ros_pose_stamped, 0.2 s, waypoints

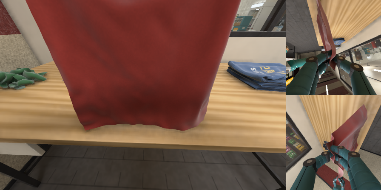R 410 -170 1185, 54 45 -72, -82 9 -56, 0, tips 0 -6 145, 12 1 146, -12 2 147. L 417 169 1187, 25 -83 -50, 96 15 23, 0, tips 0 6 146, 12 -4 148, -12 -4 148. Base. Head 0 35. Camera 196 0 1061, 82 0 -57, 0 -100 0
right_pose: {position: {x: 0.4096, y: -0.1704, z: 1.1853}, orientation: {x: -0.673, y: 0.636, z: -0.044, w: 0.375}}
right_gripper: {position: 0.0000}
right_thumb: {thumb_x: 0.0000, thumb_y: -0.0059, thumb_z: 0.1453}
right_index: {index_x: 0.0115, index_y: 0.0006, index_z: 0.1462}
right_middle: {middle_x: -0.0115, middle_y: 0.0017, middle_z: 0.1467}
left_pose: {position: {x: 0.4171, y: 0.1688, z: 1.1866}, orientation: {x: 0.606, y: 0.618, z: -0.244, w: 0.438}}
left_gripper: {position: 0.0000}
left_thumb: {thumb_x: 0.0000, thumb_y: 0.0057, thumb_z: 0.1458}
left_index: {index_x: 0.0115, index_y: -0.0045, index_z: 0.1477}
left_middle: {middle_x: -0.0115, middle_y: -0.0039, middle_z: 0.1476}
base: {forward: 0.0000, left: 0.0000, turn_left: 0.000}
head: {pan: 0.000, tilt: 0.610}

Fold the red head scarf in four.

right_pose: {position: {x: 0.4286, y: -0.1706, z: 1.1741}, orientation: {x: -0.678, y: 0.635, z: -0.053, w: 0.366}}
right_thumb: {thumb_x: 0.0000, thumb_y: 0.0113, thumb_z: 0.1361}
right_index: {index_x: 0.0115, index_y: -0.0120, index_z: 0.1397}
right_middle: {middle_x: -0.0115, middle_y: -0.0120, middle_z: 0.1400}
left_pose: {position: {x: 0.4362, y: 0.1688, z: 1.1746}, orientation: {x: 0.603, y: 0.621, z: -0.242, w: 0.439}}
left_thumb: {thumb_x: 0.0000, thumb_y: -0.0125, thumb_z: 0.1362}
left_index: {index_x: 0.0115, index_y: 0.0115, index_z: 0.1397}
left_middle: {middle_x: -0.0115, middle_y: 0.0108, middle_z: 0.1403}
head: {pan: -0.001, tilt: 0.609}
